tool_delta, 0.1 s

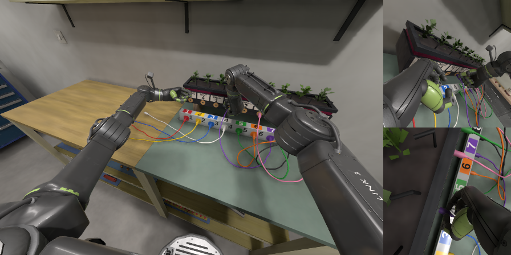R 189 389 557, -32 79 52, 73 55 -40, 1, tips 17 35 107, 18 58 107, 7 45 63, -10 43 56, -22 41 51. L -10 327 564, 83 21 -52, -53 1 -85, 9, tips 18 -30 106, 18 -64 108, 6 -43 74, -10 -40 66, -21 -39 59. Base. Camera 504, 0 68 74, 100 0 0

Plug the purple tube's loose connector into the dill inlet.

R512500503502503498499t505526482i506477482m500500500r500500499l501499501 L499499500500500500501i500500500m500500500r500500500l500500500 B500500500
